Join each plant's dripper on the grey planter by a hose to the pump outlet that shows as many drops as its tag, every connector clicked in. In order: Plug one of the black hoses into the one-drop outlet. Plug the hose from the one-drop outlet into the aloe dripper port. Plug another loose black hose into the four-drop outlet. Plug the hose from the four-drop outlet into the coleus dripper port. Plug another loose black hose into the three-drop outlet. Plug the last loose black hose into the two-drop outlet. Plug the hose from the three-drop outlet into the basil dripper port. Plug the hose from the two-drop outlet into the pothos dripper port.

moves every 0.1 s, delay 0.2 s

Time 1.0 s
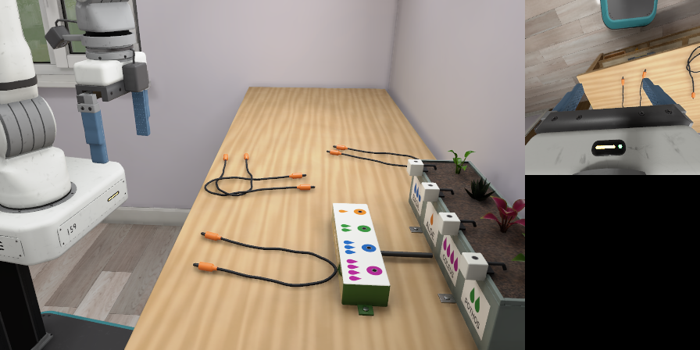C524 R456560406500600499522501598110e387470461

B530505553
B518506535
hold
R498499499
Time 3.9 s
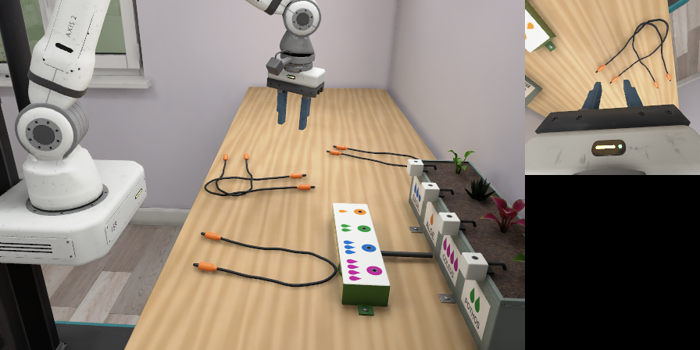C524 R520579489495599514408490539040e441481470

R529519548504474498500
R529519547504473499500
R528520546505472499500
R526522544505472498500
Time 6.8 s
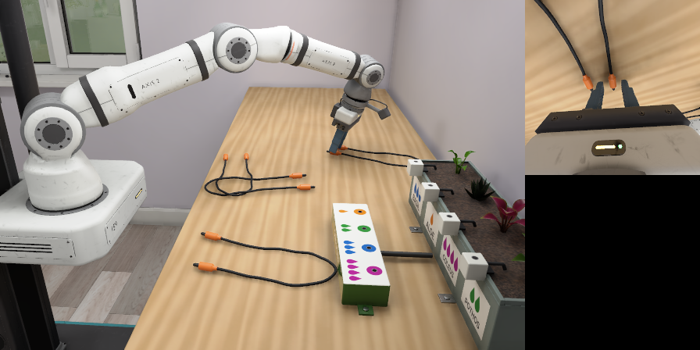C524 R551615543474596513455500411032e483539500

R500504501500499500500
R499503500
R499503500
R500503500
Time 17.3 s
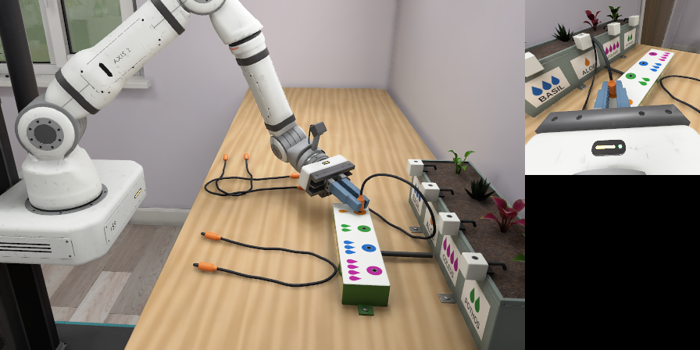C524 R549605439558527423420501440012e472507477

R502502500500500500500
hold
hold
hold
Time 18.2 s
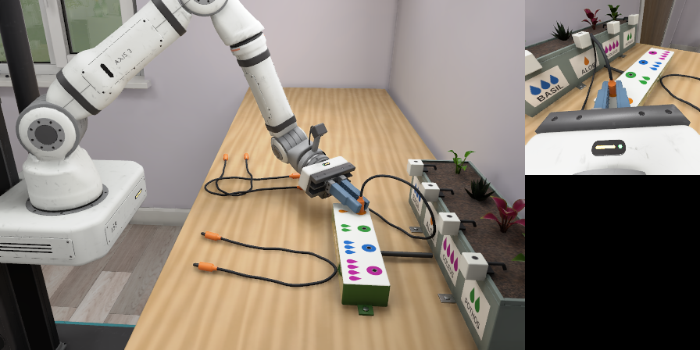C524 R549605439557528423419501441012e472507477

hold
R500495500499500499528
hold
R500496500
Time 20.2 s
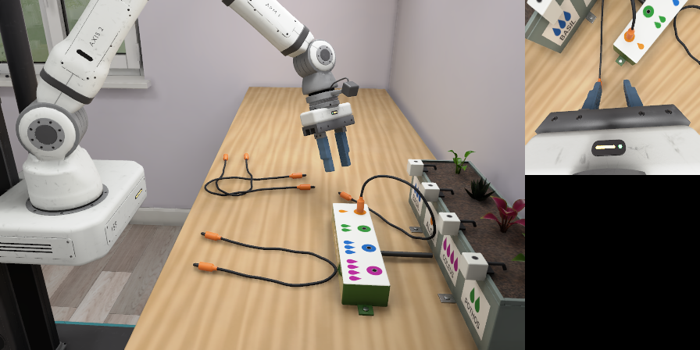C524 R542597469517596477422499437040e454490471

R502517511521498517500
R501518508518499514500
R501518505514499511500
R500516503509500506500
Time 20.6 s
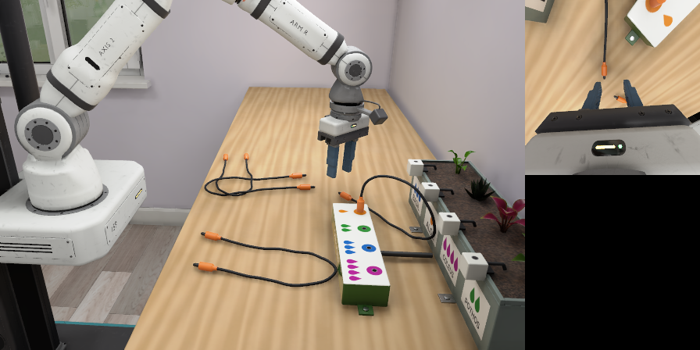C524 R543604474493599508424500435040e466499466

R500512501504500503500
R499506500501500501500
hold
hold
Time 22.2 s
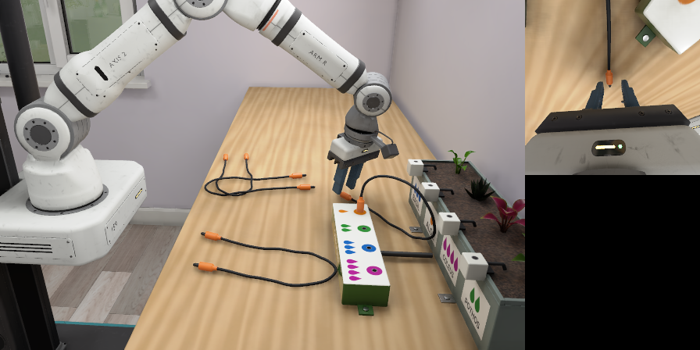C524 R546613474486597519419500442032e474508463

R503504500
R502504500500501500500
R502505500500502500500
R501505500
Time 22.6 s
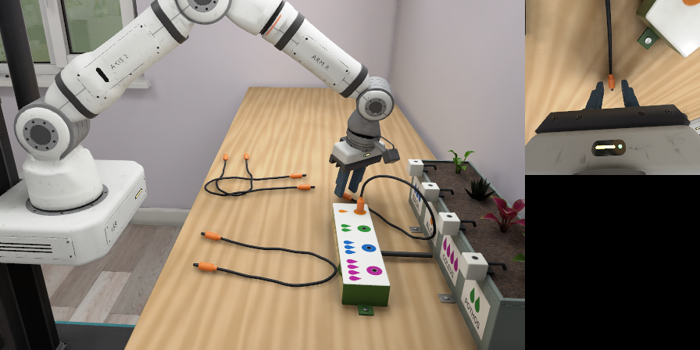C524 R548615474487597520417500445032e475510463

R500504499
R500504499
R500504500
R500503500
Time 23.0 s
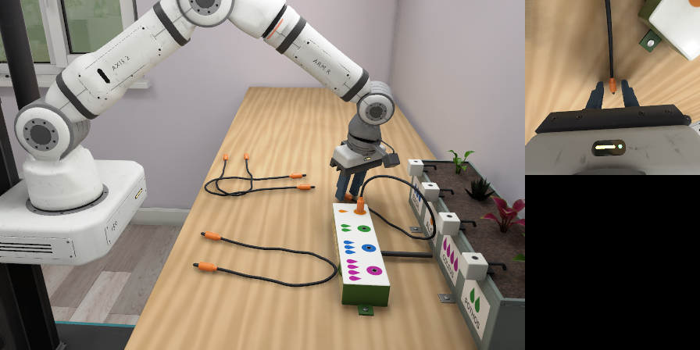C524 R548617474487597520416500446032e476511463

R500502500
R500503500
R500500500
hold
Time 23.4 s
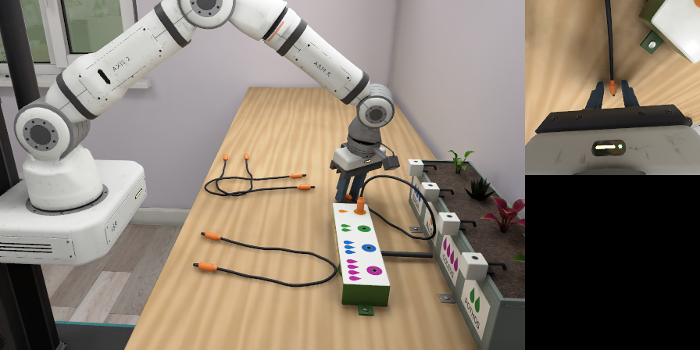C524 R548618474487597520416500446032e476511463

hold
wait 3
R500500500500500500468
hold
hold
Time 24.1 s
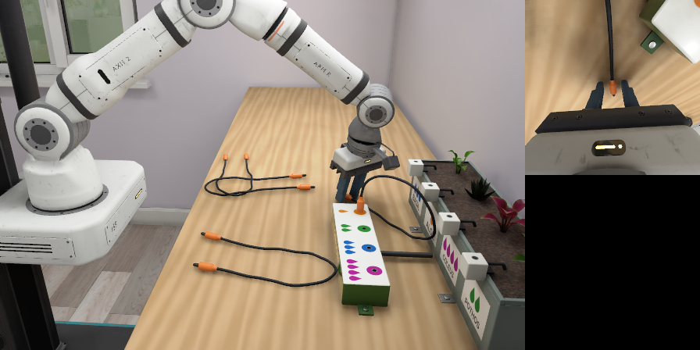C524 R548618474487597520416500446032e476511463

hold
hold
hold
hold
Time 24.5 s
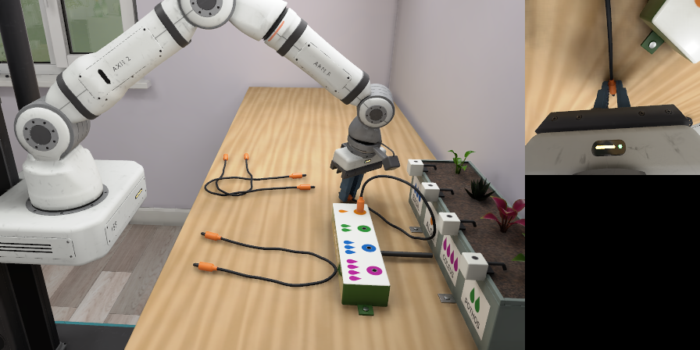C524 R548618474487597520416500446012e476511463

hold
R499496499
R499490498
R499482494497501499500
R498476489494501497500
R497469481491500494500
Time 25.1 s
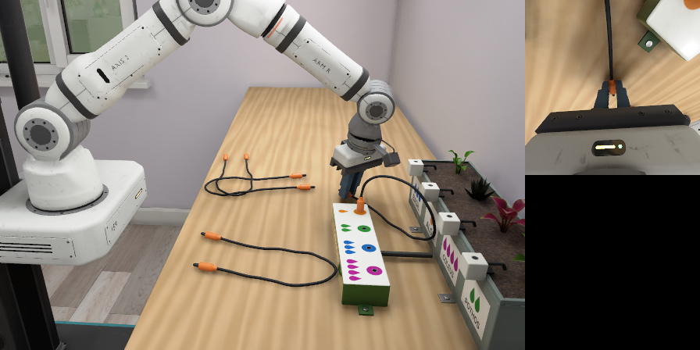C524 R548614473488598518416500446012e474509463

R497463474487500492500
R498461467485500492500
R498460464484500491500
R500461461484501491500
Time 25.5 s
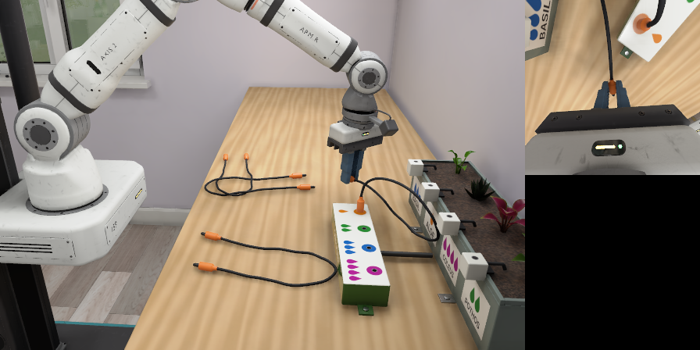C524 R547599462499600501416499446012e464497462

R501461460484501491500
R504465460483500490500
R506467462483500490500
R509471466484501491500
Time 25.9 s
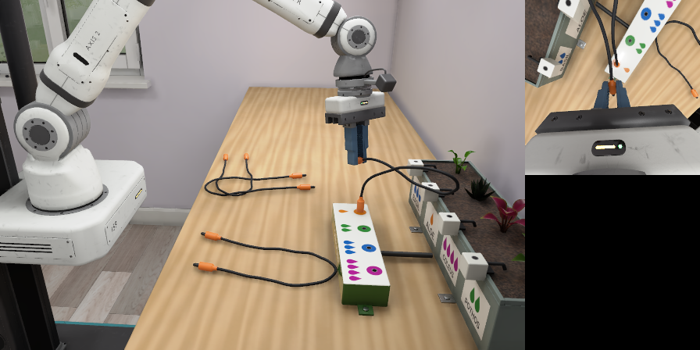C524 R548582444513596477415499447012e454489461

R512476469484501491500
R515480473483501490500
R516484478483500490500
R518490484483500490500
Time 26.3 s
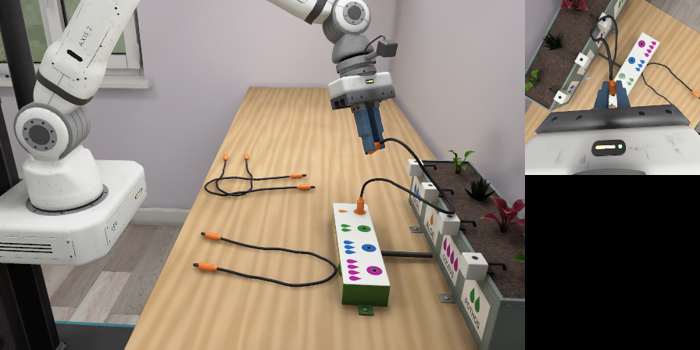C524 R552571431526585454414498449012e450486461

R520494487484501490500
R521498492484501490500
R522502496483500491500
R523507501483500491500
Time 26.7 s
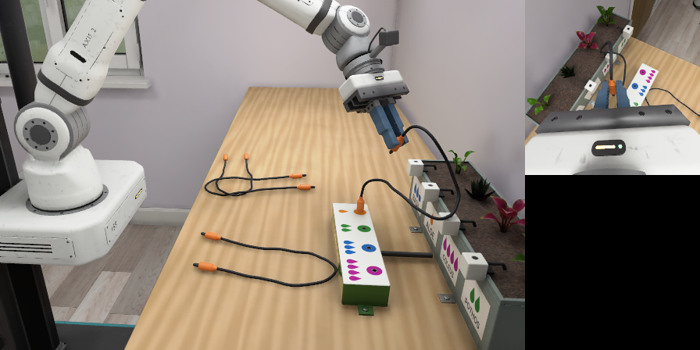C524 R561568425536567436413499450012e454489463

R522510504484500490500
R520511505484500490500
R518512505485500491500
R515513505488500492500
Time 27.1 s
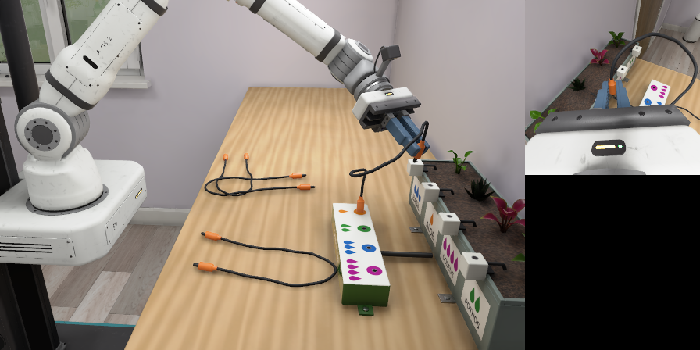C524 R570572426544544422413499450012e464498467

R512512504490500494500
R508510501494500496500
R505508499497500498500
R501504498
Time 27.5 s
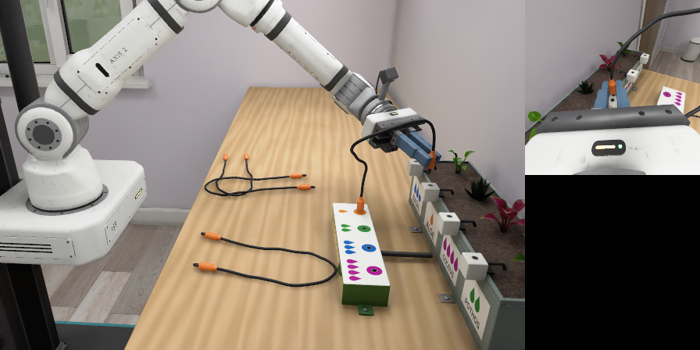C524 R576578428547528416413500451012e472506470

hold
hold
R500500500
hold
R500502500
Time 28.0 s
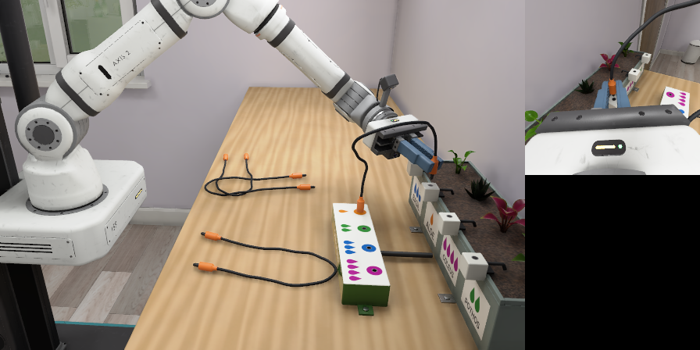C524 R576579428547527416413500451012e473507470

R499504500
R499505501
R500505501
R500505500
R500505500
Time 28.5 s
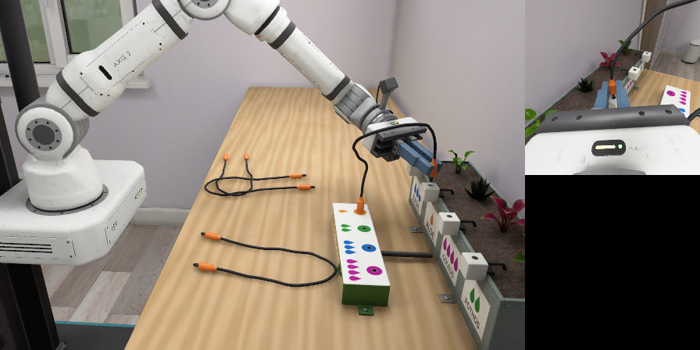C524 R576581428547527416413500451012e474509470

R499505500
R499506500501500501500
R499507500
R499507501
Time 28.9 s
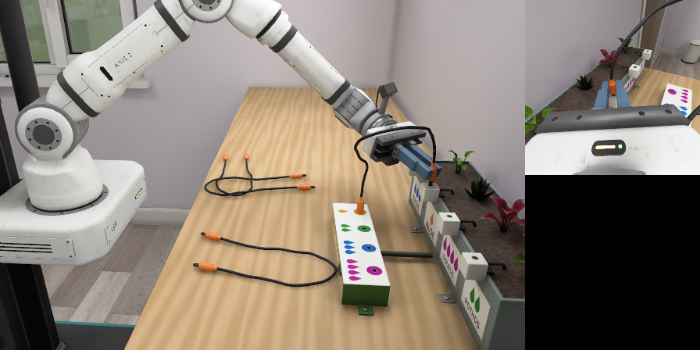C524 R576582428547526416413500451012e475509470

hold
hold
hold
R499508501502500502500
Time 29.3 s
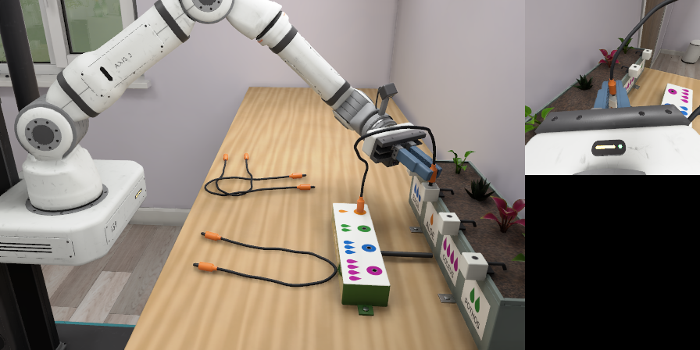C524 R576583428547526416413500451012e475510470

R500510501
R500513501503500502500
R500513501
R500515501503500502500
R500517501503500503500
R500520501
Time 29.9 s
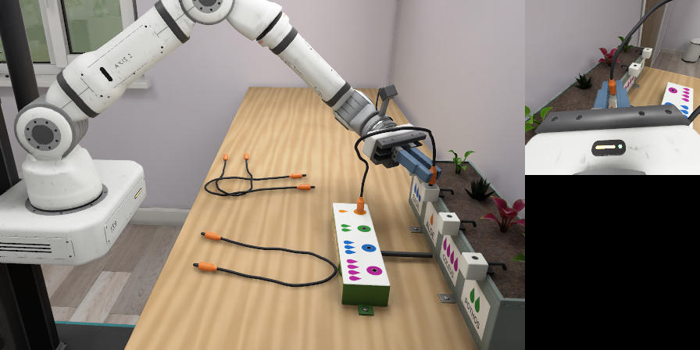C524 R576583427547527416413500451012e476510470

R500522501504500504500
R500524501
R500526501
R500526501505499504500
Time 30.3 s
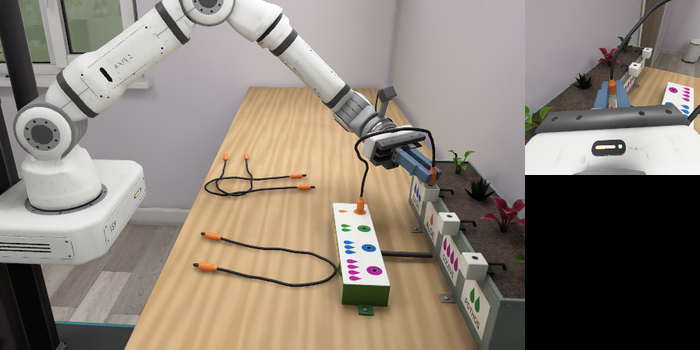C524 R576584427547527416413501451012e476511470

R500527501
R500530501
R503503500500500501500
hold
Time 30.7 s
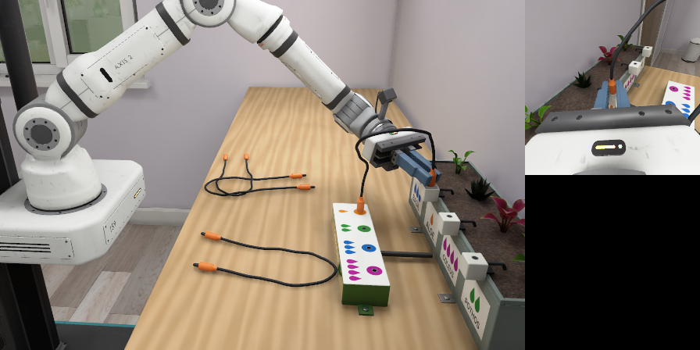C524 R576585427547527416413501451012e477512470

hold
hold
hold
hold
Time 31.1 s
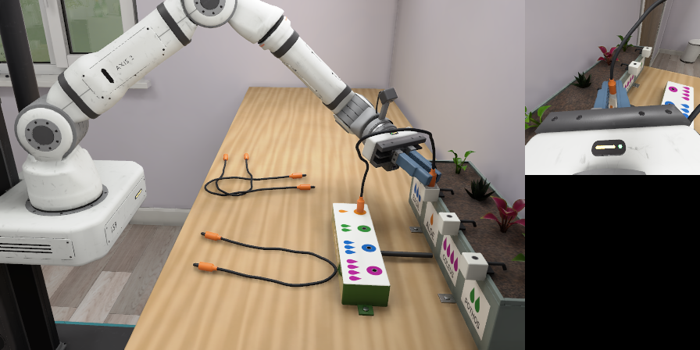C524 R576585427546526415412500452012e476512470

R502500500
R502497500
R502496500
hold
hold
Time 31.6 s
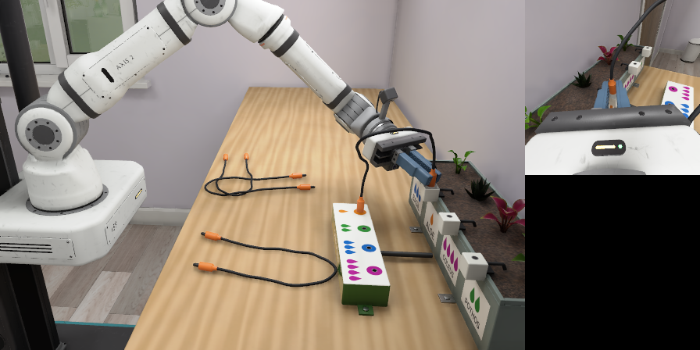C524 R576585427546527416412500452012e476511470

hold
hold
R501497500500500499528
R500498500
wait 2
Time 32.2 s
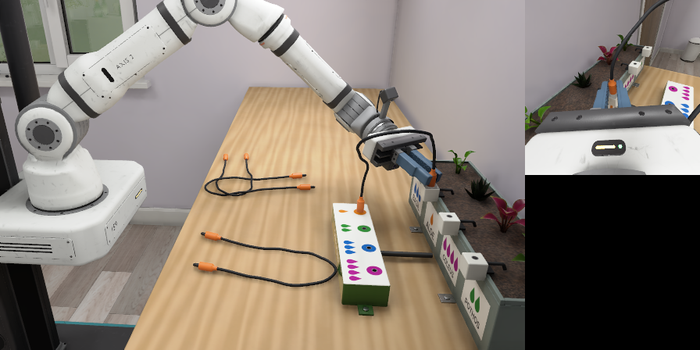C524 R576584427546527416412500452023e476511470

R498497503
R494493507500500499500
R488486511501503496500
R483481512503507492500
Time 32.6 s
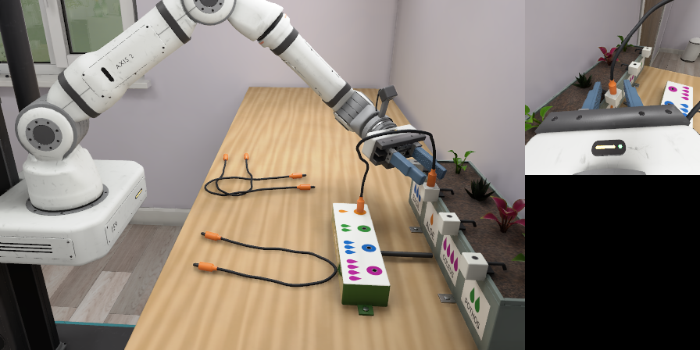C524 R575583429547527416412501452040e475509471

R480478510506511486500
R479478506507515481500
R480479504507517479500
R480480503506518478500
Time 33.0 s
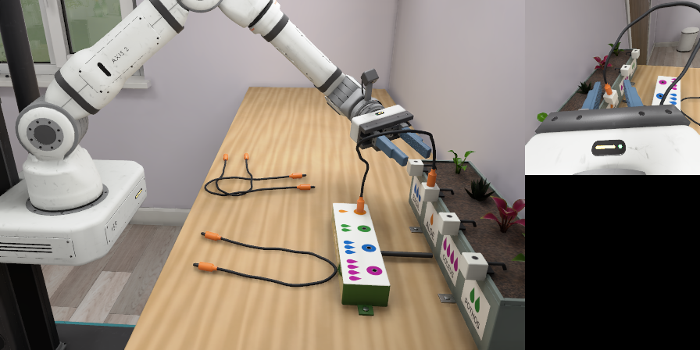C524 R567574433538525411408522467040e470504474

R478480500505519478500
R478482499505519478500
R477483499504520479500
R476484498504520479500
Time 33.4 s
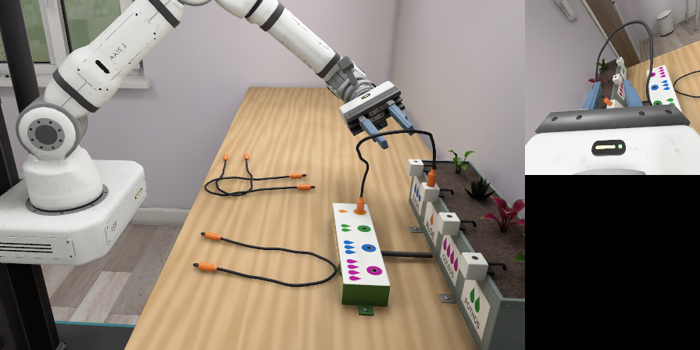C524 R558565433521523405416554495040e468502476

R477485497503520479500
R476487495502521479500
R476490495501521479500
R476491495501521479500
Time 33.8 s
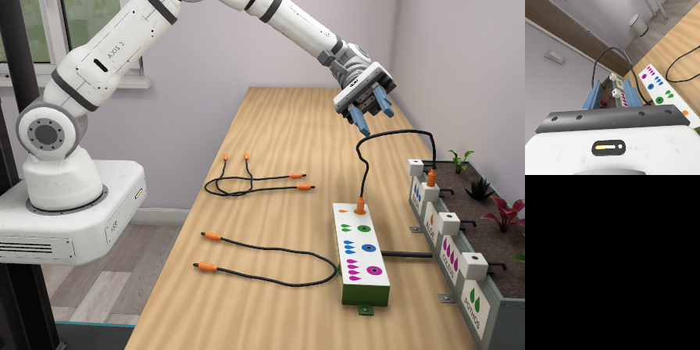C524 R548559432499525403440577521040e466501475

R476492494500521479500
R476494493500522480500
R475496493499522481500
R476497494498522481500
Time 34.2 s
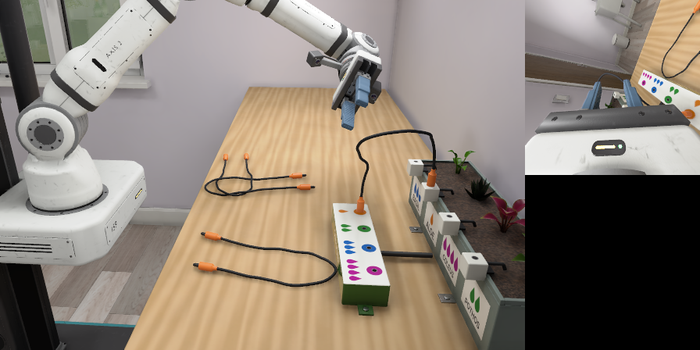C524 R537556429477530407477591535040e466500473

R476499493498522480500
R476501492498522481500
R476502492498523481500
R477504492497523481500
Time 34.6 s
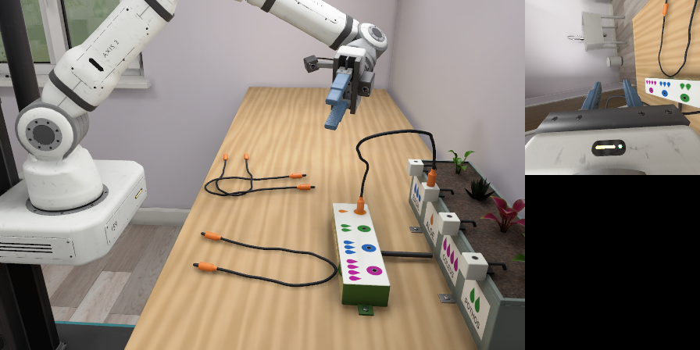C524 R526555426457537418516593534040e465498468

R477506492496523482500
R476508492496523483500
R477509492496523483500
R478511492496524483500
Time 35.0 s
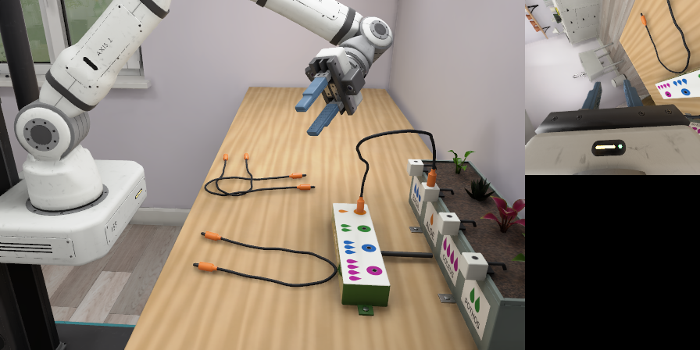C524 R516558423443547433550585517040e462496463

R478512492496524483500
R478514492495524484500
R478515492495524484500
R480517492495525484500
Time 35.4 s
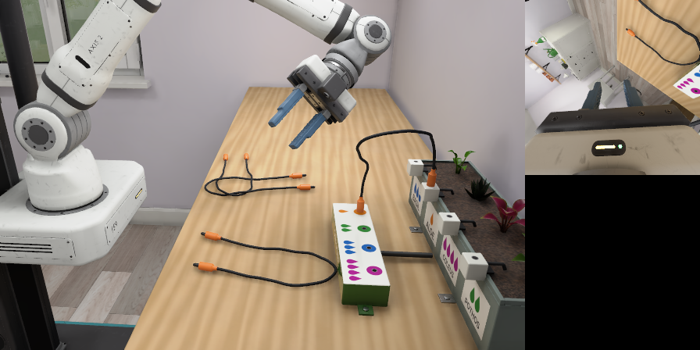C524 R506564419436559451572569489040e458492457

R480518492494525485500
R480519492494525486500
R480521493494525486500
R481522493494526487500
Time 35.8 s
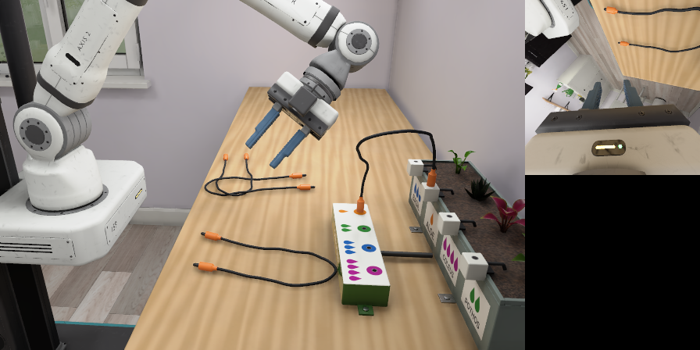C524 R497572415436571470575549456040e453489451

R482524493494526487500
R483525492493526487500
R484525493493526488500
R485526494494526489500
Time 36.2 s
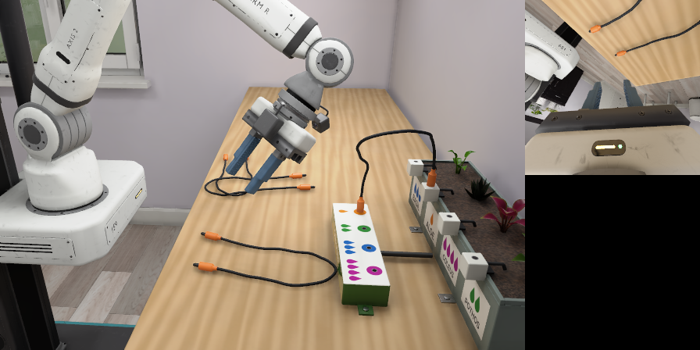C524 R489582412443581487559529425040e447486445

R486526494494526489500
R486526494493527489500
R487526495493527490500
R489526495493527491500
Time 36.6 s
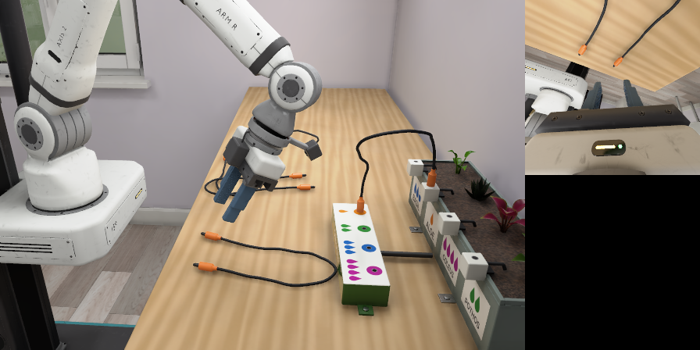C524 R483594409455589500527513405040e442484441

R491526496494526492500
R491525496494524492500
R493524497495521493500
R494522498496517495500
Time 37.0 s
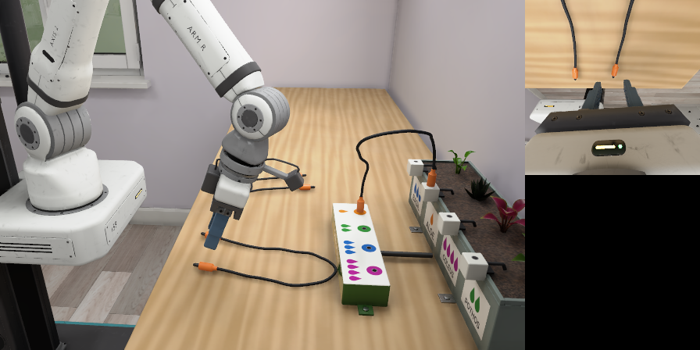C524 R478606407468595506489503401040e439484437

R497518498497511497500
R498513499499505499500
R499506500
R500502500500500500500
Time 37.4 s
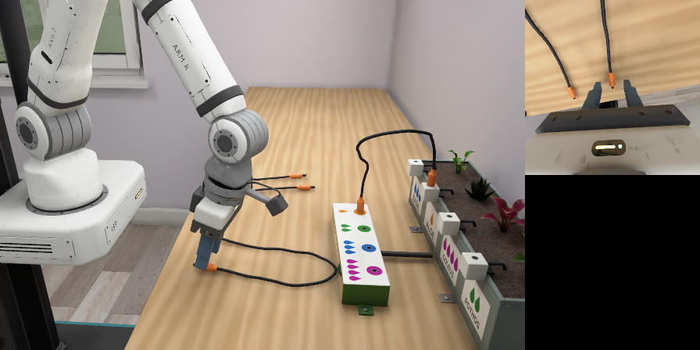C524 R476614407474596508471500404040e441485434

hold
hold
R500501500500500500492
R499502501
R499504501499499500500
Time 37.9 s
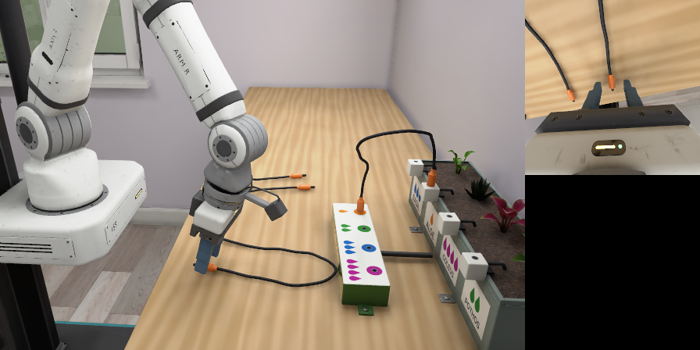C524 R477614407474596508471500404040e441486434

R499505501
R500505501
R500505501500500501500
R500504500
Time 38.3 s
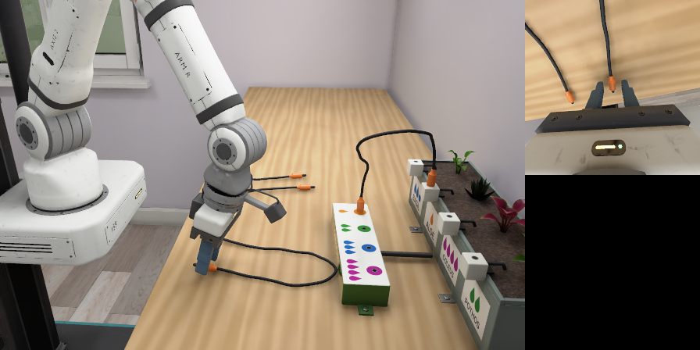C524 R476616407474596507472499404032e442486434

R500503500
R500502500
R500502500
R500500500
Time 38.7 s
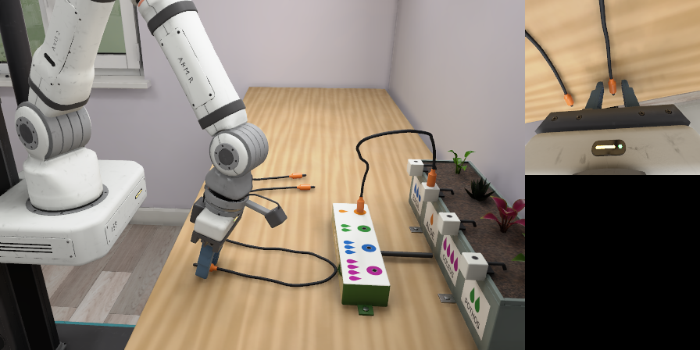C524 R476618407473596507472499404032e443487433

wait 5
R500500500500500500468
hold
hold
hold
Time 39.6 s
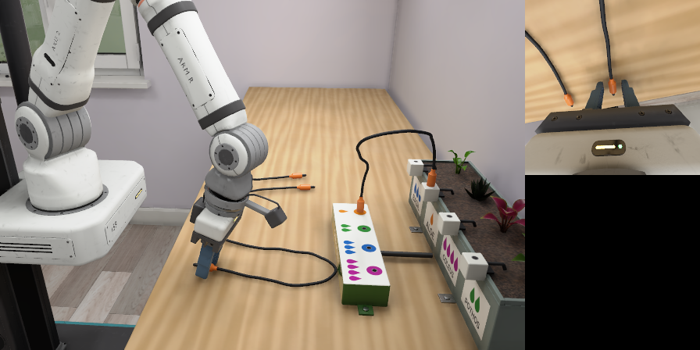C524 R476618407473596507472499404023e443487433

hold
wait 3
R500500500500500500520
hold
hold
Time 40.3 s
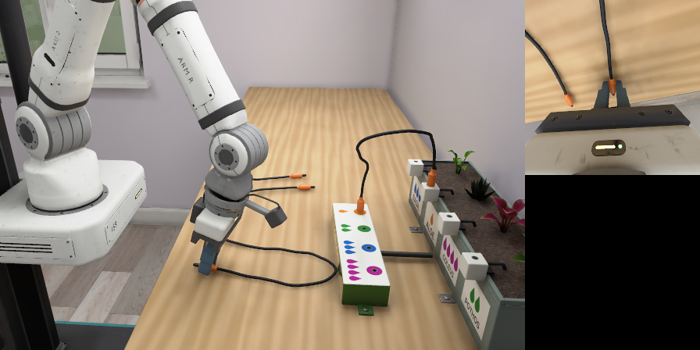C524 R476618407474596507472499404012e443487433

hold
hold
hold
hold
